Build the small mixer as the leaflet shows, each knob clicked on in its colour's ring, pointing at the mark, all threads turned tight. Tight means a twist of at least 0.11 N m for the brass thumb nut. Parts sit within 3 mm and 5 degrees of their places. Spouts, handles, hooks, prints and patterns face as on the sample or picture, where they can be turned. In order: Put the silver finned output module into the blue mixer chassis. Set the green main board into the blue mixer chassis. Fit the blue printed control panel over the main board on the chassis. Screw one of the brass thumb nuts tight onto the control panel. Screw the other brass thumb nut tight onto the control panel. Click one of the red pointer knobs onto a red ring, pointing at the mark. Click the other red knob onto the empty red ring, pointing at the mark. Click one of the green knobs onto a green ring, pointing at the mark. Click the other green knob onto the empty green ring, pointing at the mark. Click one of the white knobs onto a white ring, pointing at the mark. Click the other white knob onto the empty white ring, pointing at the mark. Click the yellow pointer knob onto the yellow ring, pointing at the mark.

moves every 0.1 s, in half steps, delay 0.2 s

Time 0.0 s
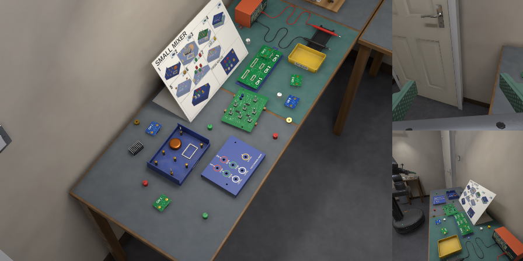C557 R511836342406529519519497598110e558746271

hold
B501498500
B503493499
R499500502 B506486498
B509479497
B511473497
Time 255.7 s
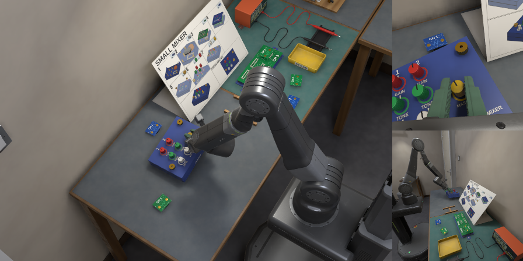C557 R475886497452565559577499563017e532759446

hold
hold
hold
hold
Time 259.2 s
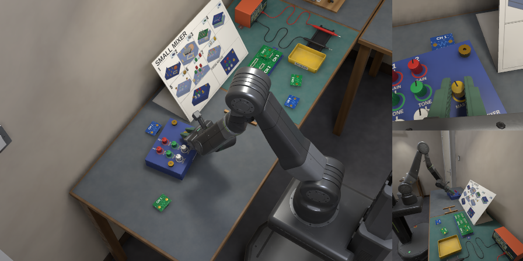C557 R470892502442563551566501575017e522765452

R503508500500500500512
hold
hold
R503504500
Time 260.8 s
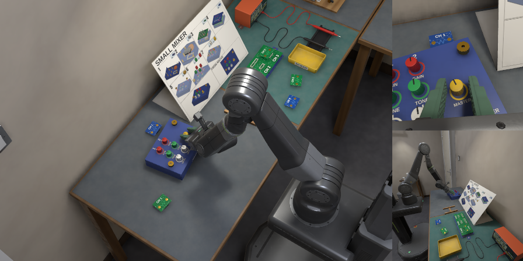C557 R470894502441563551566501575029e520767453

R487504513517514515500
R486504514518516516500
R489506511515512513500
R495506507509506508500
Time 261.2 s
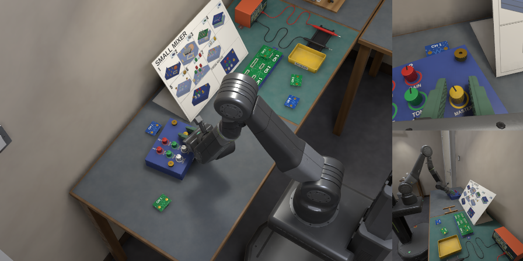C557 R468895505441553561572500569029e514771452

R501504502505502503500
hold
hold
R501498502500500500471
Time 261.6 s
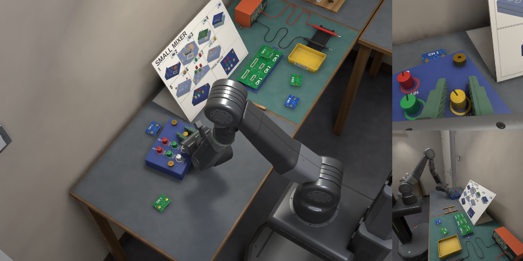C557 R467896506441545567575499566029e508777452

hold
R502498499
hold
hold
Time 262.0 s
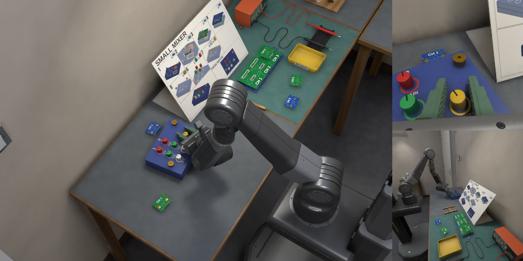C557 R467896506441545567575499566028e508777452

hold
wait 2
R503500500496500498500
R503500500491500495500
R503500500489500493500
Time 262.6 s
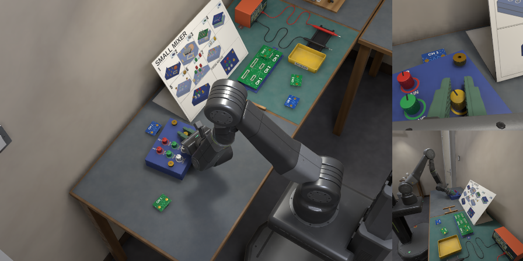C557 R467896506441546567575499566017e508777452

R503498500488500491500
R503498498487500490500
R503498498487500490500
R503500498488500491500
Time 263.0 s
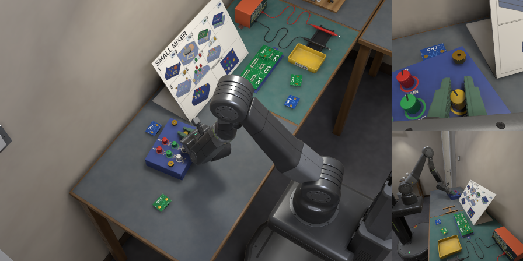C557 R467896506444554563575500566017e512773453

R502500499488500491500
R502500499491500492500
R502498499491500492500
R503498500492500493500
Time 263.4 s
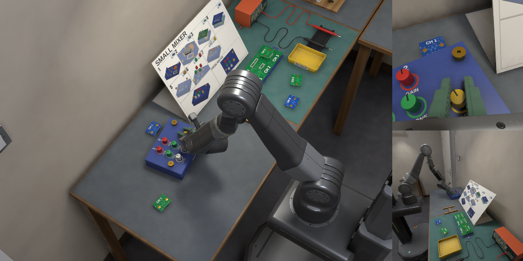C557 R467897506448563558575500566017e517770454

R503498500492500493500
R504498499492502493500
R503498498491502495500
R502498499492500496500
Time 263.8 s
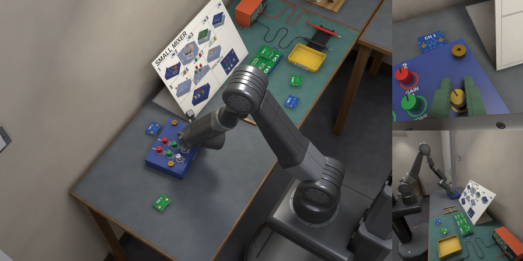C557 R467897506452569554575500566017e521767455

R502498499493500495500
R503500500493500495500
R502500499495500497500
R502498499
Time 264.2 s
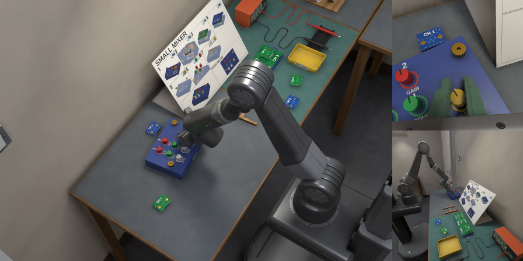C557 R467897505455574551575500566017e524766458

hold
hold
hold
R502500499503498500500
R503500498504498502500
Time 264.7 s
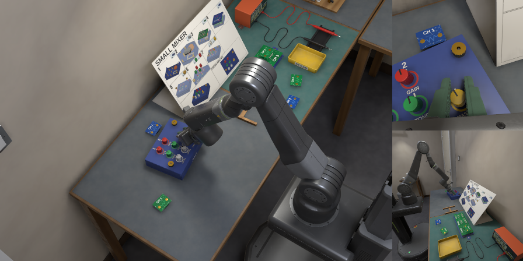C557 R467897505456575549575501566017e526765460

R506500498508500504500
R503498500512502509500
R498496501515500513500
R498496501517500515500
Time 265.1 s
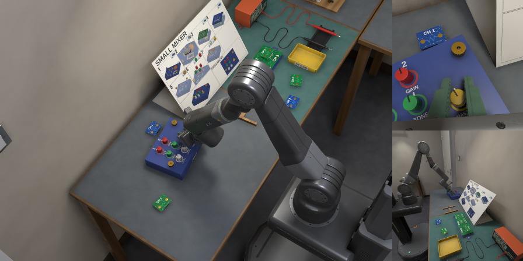C557 R468897505454573551575500567017e524766458

R500496500518502516500
R500498500519500518511
R499498498514500512500
hold
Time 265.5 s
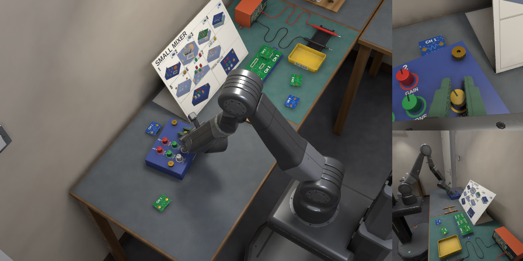C557 R467896506448561559575500566017e516770453

hold
hold
hold
hold
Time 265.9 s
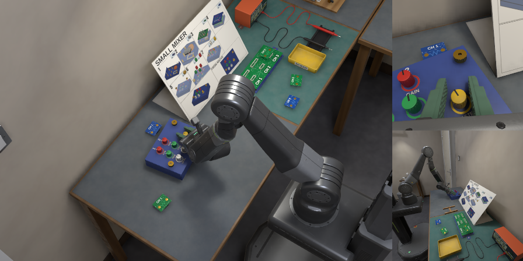C557 R467896506445555563575500566028e513773452

hold
R503498498497498500500
R508494494495492497500
R513492487491488492500
R516492485489484489500
R514490486490484490500
R511494491494490492500
